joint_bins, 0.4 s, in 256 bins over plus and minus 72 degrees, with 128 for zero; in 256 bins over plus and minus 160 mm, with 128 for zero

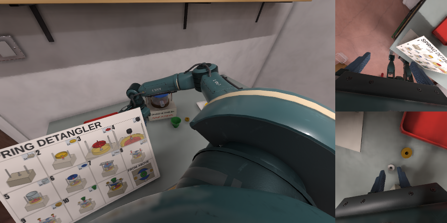R joints 76 55 -97 84 -96 71 -67, 494 -347 37, 0 0 -100, 99 12 0, 33. L joints 132 42 -112 89 -60 98 -136, 464 230 390, 0 0 -100, 0 -100 0, 110. Torso joints 455. Base. Head -51 41. Camera 82 -65 551, 47 -58 -66, -78 -63 0

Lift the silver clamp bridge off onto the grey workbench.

145 137 131 132 137 146 133 153 128 128 128 128 128 128 128 255 129 128 128 128 128 128
